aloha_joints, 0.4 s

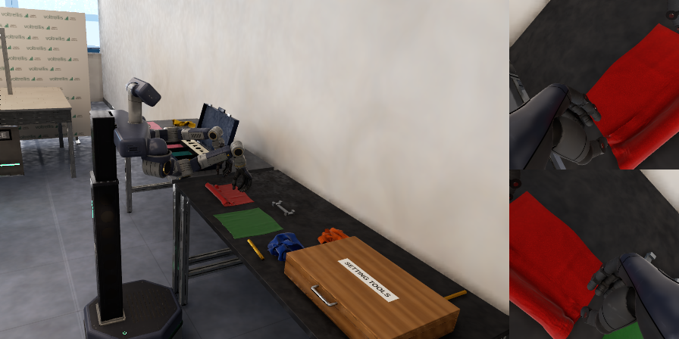R joints -46 69 59 79 -49 -101 -28, 541 -74 936, -34 -1 -94, 92 21 -34, 25, tips 15 27 124, 21 67 125, 4 67 125, -12 67 122, -27 69 109. L joints 35 82 -78 85 71 -86 40, 532 136 937, -34 -2 -94, -93 14 33, 25, tips 15 -27 124, 21 -66 125, 4 -67 125, -13 -67 121, -28 -69 109. Torso joints 534. Base. Camera -304 -1887 1799, 43 83 -35, 90 -43 8
[0.619, 1.427, -1.353, 1.480, 1.247, -1.497, 0.705, 0.26, 0.015, -0.027, 0.124, 0.021, -0.066, 0.125, 0.004, -0.067, 0.125, -0.013, -0.067, 0.121, -0.028, -0.069, 0.109, -0.802, 1.210, 1.028, 1.375, -0.853, -1.756, -0.492, 0.26, 0.015, 0.027, 0.124, 0.021, 0.067, 0.125, 0.004, 0.067, 0.125, -0.012, 0.067, 0.122, -0.027, 0.069, 0.109, 0.534, 0.000, 0.000, 0.000]

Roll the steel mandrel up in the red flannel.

[0.655, 1.440, -1.338, 1.574, 1.202, -1.487, 0.752, 0.26, 0.014, -0.026, 0.124, 0.021, -0.066, 0.125, 0.004, -0.067, 0.125, -0.012, -0.067, 0.121, -0.028, -0.069, 0.109, -0.843, 1.200, 1.005, 1.469, -0.836, -1.745, -0.513, 0.26, 0.015, 0.027, 0.124, 0.021, 0.067, 0.125, 0.004, 0.067, 0.125, -0.012, 0.066, 0.121, -0.027, 0.069, 0.110, 0.534, 0.000, 0.000, 0.000]
